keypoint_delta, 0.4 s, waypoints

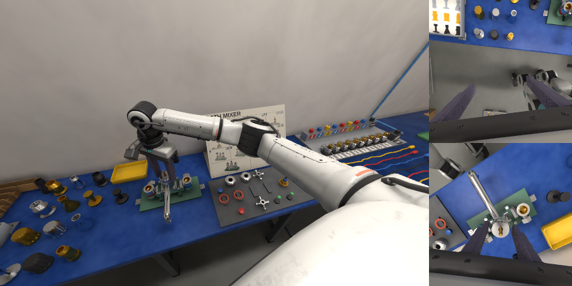R -187 446 336, 0 100 0, -92 0 39, 57. L -436 265 -48, 0 100 0, 87 0 50, 128. Base. Head -30 40. Camera 577, 0 64 77, 100 0 0

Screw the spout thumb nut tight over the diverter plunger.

R500499500497501567504501434 L500500500 E501500
